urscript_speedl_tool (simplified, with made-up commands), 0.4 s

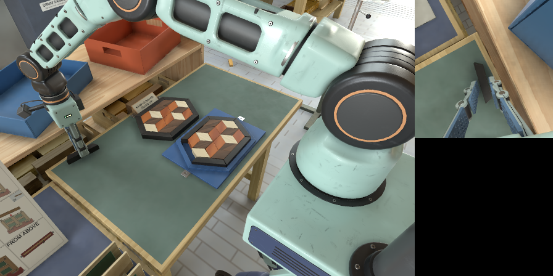R -381 596 552, 0 100 -1, -66 0 75, 26. Base. Camera 1343, 0 71 70, 100 0 0

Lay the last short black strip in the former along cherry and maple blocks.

speedl(in_tool([0.000, 0.000, 0.000, 0.00, 0.00, 0.00]), a=5)
rq_move(228)
set_base([0.000, 0.000, 0.000])
